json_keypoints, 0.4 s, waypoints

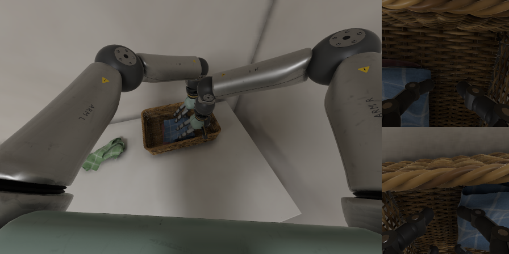R 550 -14 51, 22 8 -97, -32 95 0, 29, tips 0 -24 145, 23 102 130, 0 22 147, -23 102 129. L 646 12 51, 0 0 -100, 31 -95 0, 28, tips 0 24 145, 23 -102 129, 0 -22 146, -23 -102 129. Base. Camera 132 2 613, 61 3 -79, 4 -100 0
{"right": {"points": [523.5, -23.4, 168.1, 557.4, -37.2, 51.2, 542.0, 8.9, 51.4], "thumb": [0.0, -24.1, 145.1], "index": [23.0, 102.2, 129.6], "middle": [0.0, 22.2, 146.8], "ring": [-23.0, 102.3, 129.3]}, "left": {"points": [645.3, 12.2, 171.3, 653.1, -10.6, 51.3, 638.3, 35.4, 51.3], "thumb": [0.0, 23.8, 144.7], "index": [23.0, -102.3, 129.4], "middle": [0.0, -22.2, 146.3], "ring": [-23.0, -102.4, 129.0]}, "base": [0.0, 0.0, 0.000]}

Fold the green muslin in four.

{"right": {"points": [486.8, 8.7, 284.2, 533.8, -13.4, 173.2, 518.1, 33.6, 168.3], "thumb": [0.0, -23.8, 144.9], "index": [23.0, 102.6, 129.4], "middle": [0.0, 23.2, 146.8], "ring": [-23.0, 101.6, 130.0]}, "left": {"points": [608.5, 46.8, 289.2, 630.5, 15.4, 172.8, 615.4, 62.1, 167.8], "thumb": [0.0, 24.8, 144.7], "middle": [0.0, -23.2, 146.3], "ring": [-23.0, -102.5, 128.9]}, "base": [-0.2, 0.0, 0.000]}
